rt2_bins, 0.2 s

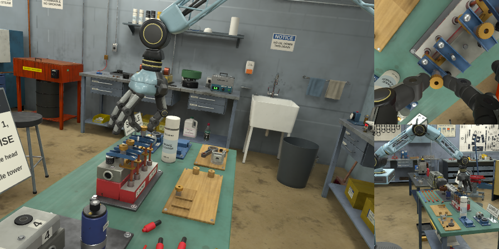R 823 -37 168, 4 1 -100, 61 79 3, 17, tips 0 -22 175, 30 95 177, 0 19 178, -30 94 177. Camera 392 674 415, 36 -89 -27, -91 -40 12

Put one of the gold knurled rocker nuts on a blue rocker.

0 128 128 124 128 128 128 251 128 128 128 128 128 128 128 128 128 128 128 128
